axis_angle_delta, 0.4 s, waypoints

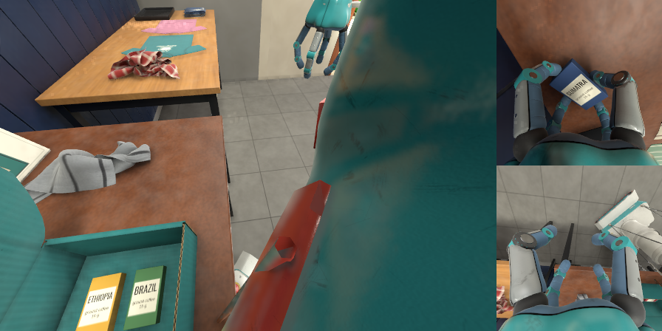R 212 -516 184, 1 0 -100, -2 100 0, 78, tips 0 -49 123, 33 0 123, 0 43 123, -30 0 123. L 433 578 25, -1 0 -100, -27 -96 1, 40, tips 0 29 123, 42 0 123, 0 -25 123, -42 0 123. Base. Head -58 52. Camera 116 -64 351, 33 -52 -79, -85 -53 0

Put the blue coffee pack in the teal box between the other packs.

right position: 0.0 0.0 0.0; gripper: 7.8; thumb: 0.0 -0.1 0.1; index: 0.0 0.0 0.0; middle: 0.0 0.0 0.0; ring: 0.0 0.0 -0.1
left position: -1.3 -1.4 5.7; rotation: 0.12 -0.04 0.99 1.0; gripper: 2.6; thumb: 0.0 -0.8 -0.2; index: -1.2 0.0 -0.2; middle: 0.0 1.3 -0.5; ring: 1.2 0.0 -0.2
base: 0.0 0.0 0.0
head: 0.2 0.0
